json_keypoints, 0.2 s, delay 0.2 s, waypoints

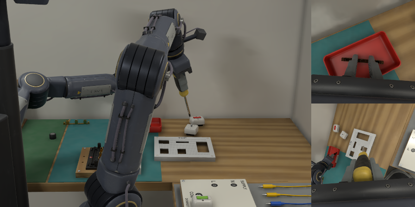R 443 -255 292, 49 -7 -87, -67 -66 -33, 29. L 723 -28 23, 51 -9 -86, -17 -99 0, 24. Base. Camera -839 -609 726, 89 30 -35, 32 -95 0
{"right": {"points": [384.0, -246.2, 395.5, 459.8, -238.5, 299.6, 426.8, -270.8, 283.5]}, "left": {"points": [662.3, -17.0, 126.2, 719.6, -49.2, 23.4, 727.0, -6.0, 23.4]}, "base": [0.0, 0.0, 0.000]}

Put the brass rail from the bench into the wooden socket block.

{"right": {"points": [384.4, -246.7, 395.7, 450.2, -248.4, 294.8, 436.8, -261.7, 288.3]}, "left": {"points": [662.1, -16.7, 132.8, 719.5, -49.1, 30.2, 726.9, -5.9, 30.0]}, "base": [-0.3, 0.2, 0.000]}
